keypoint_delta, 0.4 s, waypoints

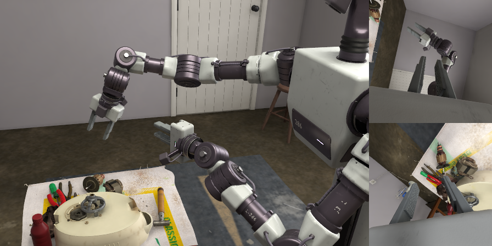R -307 590 1129, -38 92 3, 87 37 -31, 58. L -76 470 939, -70 0 72, 0 -100 0, 22. Camera 828, 1 43 90, 100 -2 0

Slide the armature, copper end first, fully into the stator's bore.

R500602501501499500500500500 L500602500500500501500500501
